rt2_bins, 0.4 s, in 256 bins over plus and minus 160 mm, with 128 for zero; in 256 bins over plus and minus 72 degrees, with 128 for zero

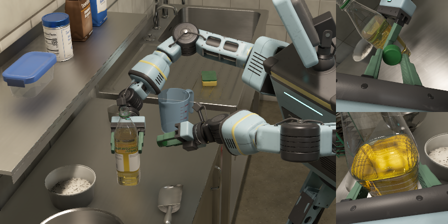R 620 -287 130, 49 81 -33, 86 -51 1, 76. L 520 -209 170, 55 -73 -41, -70 -13 -70, 35. Camera 1235 1102 1125, -42 -76 -49, -87 50 -3

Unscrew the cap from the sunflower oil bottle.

0 128 128 126 128 128 128 34 128 128 128 128 128 128 196
